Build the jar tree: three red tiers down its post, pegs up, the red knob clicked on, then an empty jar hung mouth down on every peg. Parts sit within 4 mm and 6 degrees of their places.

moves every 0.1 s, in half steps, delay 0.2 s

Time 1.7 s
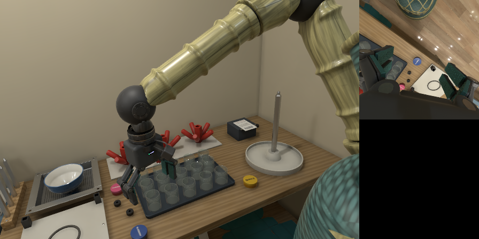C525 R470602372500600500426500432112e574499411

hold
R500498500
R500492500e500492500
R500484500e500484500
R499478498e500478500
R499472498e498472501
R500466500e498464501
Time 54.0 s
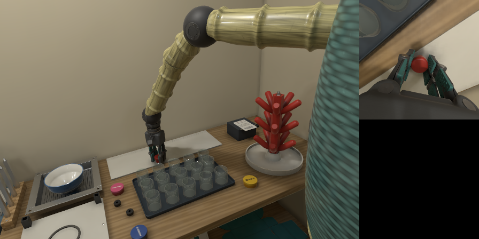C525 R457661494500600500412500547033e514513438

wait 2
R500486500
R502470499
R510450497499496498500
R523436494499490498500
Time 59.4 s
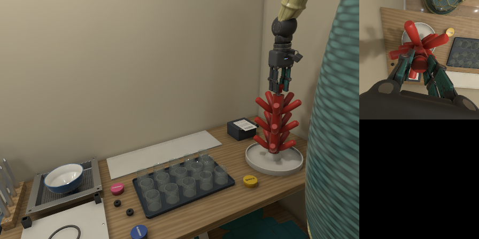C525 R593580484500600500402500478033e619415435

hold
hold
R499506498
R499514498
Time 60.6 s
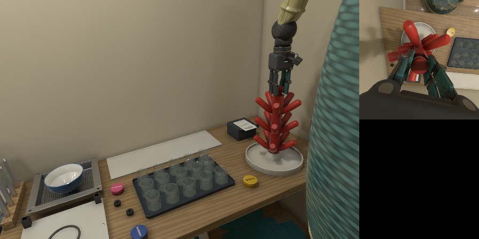C525 R593583483500600500402500479033e618417438

R500512500
R500504500
R500496500
R498494501
hold
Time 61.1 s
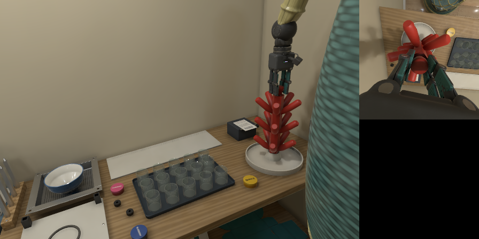C525 R593583483500600500402500479032e618416437

hold
R498494501500500500530
hold
hold
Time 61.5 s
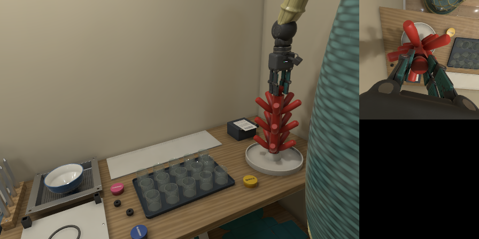C525 R593583483500600500402500479032e618416437

hold
hold
hold
R500494500
R499484498
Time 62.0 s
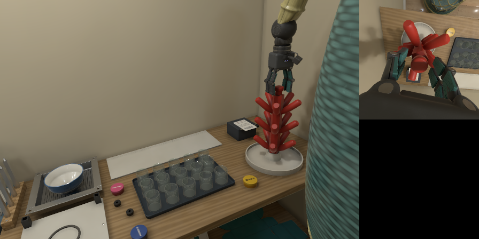C525 R593582484500600500402500479063e618416437

R499470498e521486480
R501456498
R502454499
R499466498
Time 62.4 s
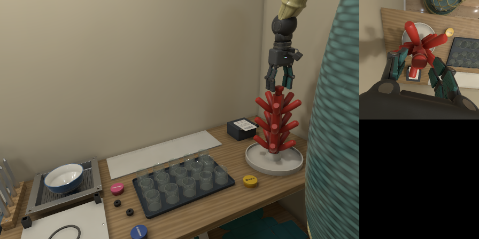C525 R593577484500600500402500479063e620414434

R498480499
hold
hold
R500500500
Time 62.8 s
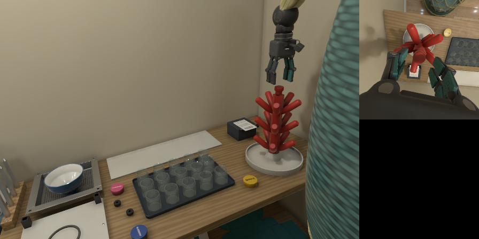C525 R593570483500600500402500479063e624410428

hold
R498492501502498499500
R496482501504496499500
R488470510506490498500
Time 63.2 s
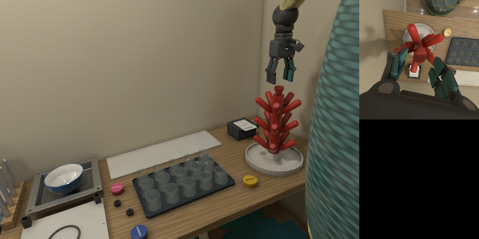C525 R593570484500600500402500478063e624410428

R474460520512482499500
R456470529514474498500
R438492532516470500500
R427516529517468501500
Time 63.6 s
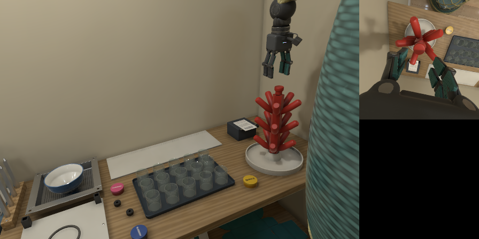C525 R589563487500600507405503468063e623408423

R419534516516468504500
R418548502514468506500
R419558485512468507500
R422564472511470509500
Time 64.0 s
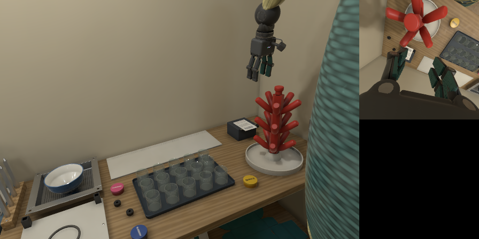C525 R572568492496598518415507447063e611409426

R427568462511472511500
R433568454510474514500
R439568451508474514500
R443570445506476515500
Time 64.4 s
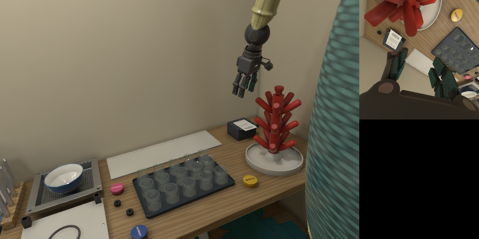C525 R556582486485596524429507430063e593415431

R448570442506478515500e397552510
R452570439506480515500e391560505
R453570434506480515500e399568510
R458572433506480515500e407576516
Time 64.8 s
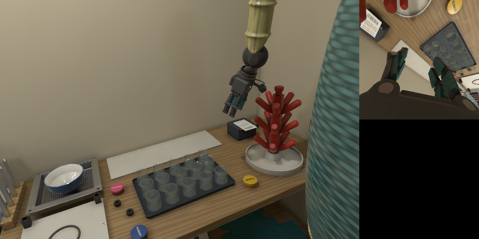C525 R543598474471592525442504419063e572425434

R464574437505482517500e412584518
R466578439505482519500e418596525
R468580438505482519500e426606533
R474580445505482519500
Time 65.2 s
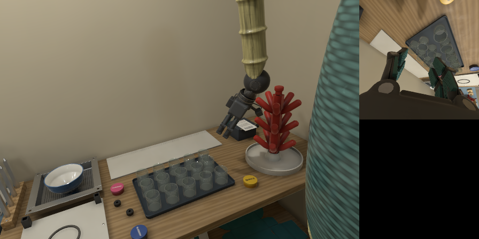C525 R534614460457587524454502411063e550441436

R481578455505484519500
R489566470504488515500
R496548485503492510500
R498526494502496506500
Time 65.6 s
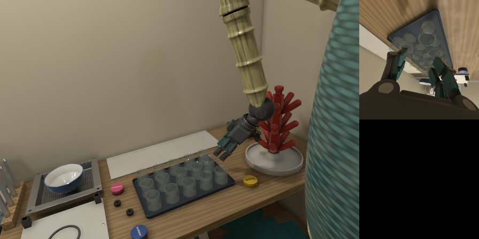C525 R529631449443579521466500406063e536465444

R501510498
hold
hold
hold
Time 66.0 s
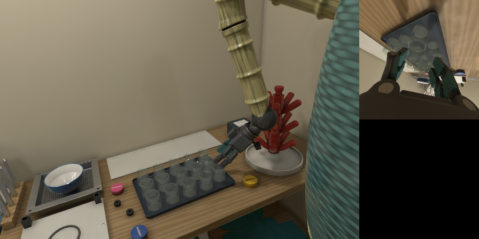C525 R528636448439577520468500405063e534475448

R501512498
R501528498
R500550500
R500566500
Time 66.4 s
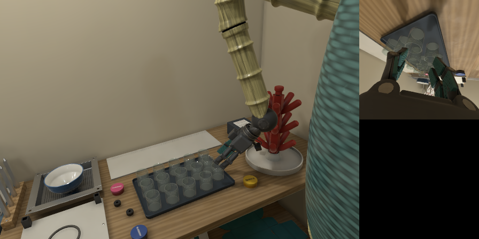C525 R529638448439577520468500405063e534477449

R502564499
R502552499
R498550492
R496542495
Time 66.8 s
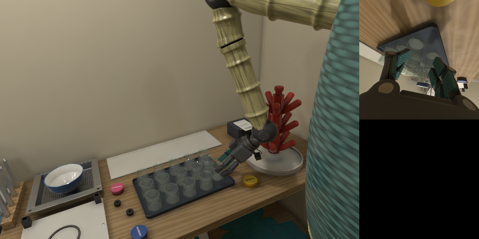C525 R529649448439576521468501405061e532489452

R496536495
R497532490489498497506
hold
R498524492487500497500
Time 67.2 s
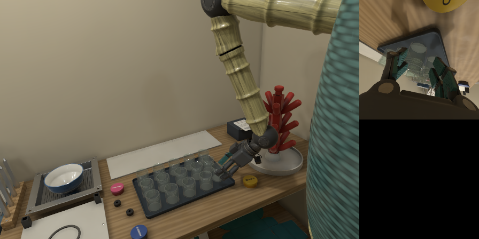C525 R529652449438575525468505405063e529495452

R499516498491500498492
R499512498498500499490
R500510500499500498490
hold
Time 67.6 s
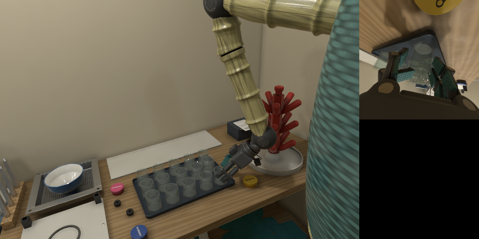C525 R529654448438576520469499405057e531496454

hold
R500500500499500498490
R500502500499500498490
R500502500500500500479
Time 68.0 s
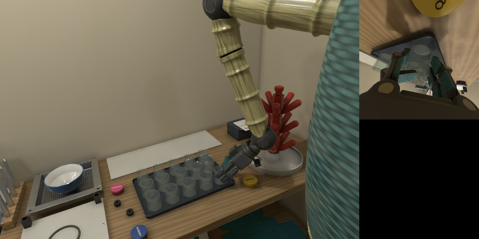C525 R529655448439576520469500405052e531497454

hold
hold
hold
R498502501500502500510
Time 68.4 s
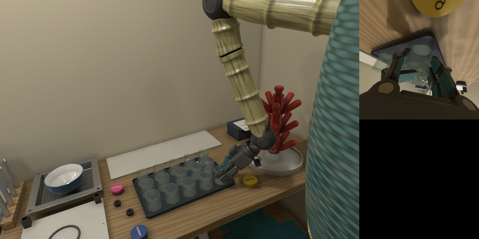C525 R529655448439576520469500405050e531497454

hold
R498496501
R501486502
R500478500e500476494
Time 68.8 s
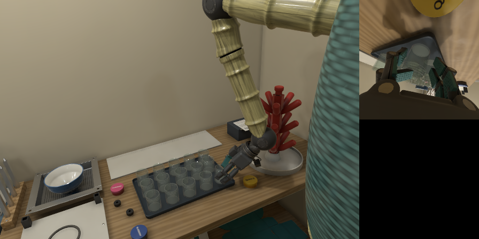C525 R529655448439576521468500405064e531497454

R500472500500500500489e499470490
R500466500
R500460500
R500462500
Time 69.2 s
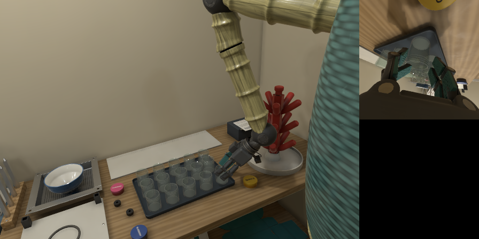C525 R529651448439576521468500405061e531492452

R500466500
R498476499
hold
hold
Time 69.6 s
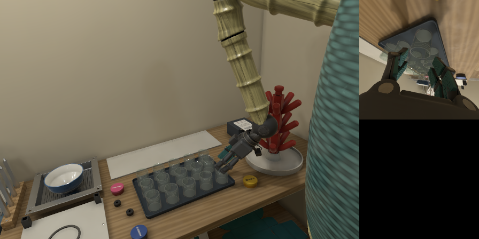C525 R529642448439576521468500405061e533483451

hold
hold
R503506503
R504514505
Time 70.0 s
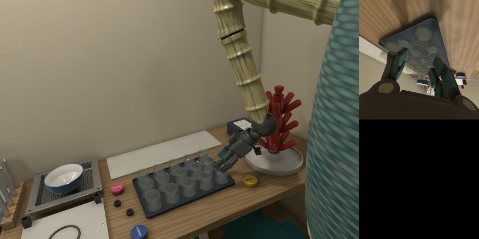C525 R529642448439576521468500405062e533482450

R501532504
R500548500
R500550500
R500542500
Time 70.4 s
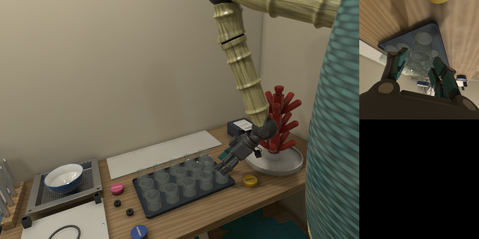C525 R529647449439576521468500405062e533486452

R500528500
R501516498
hold
R500502500
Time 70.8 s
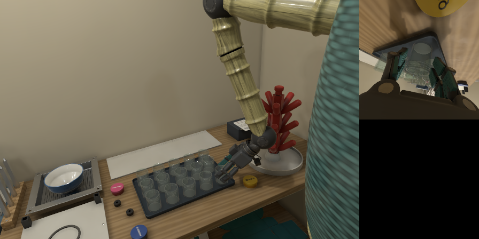C525 R529655449439576521468500405062e531496454

hold
hold
R499500498500500500479
hold
hold
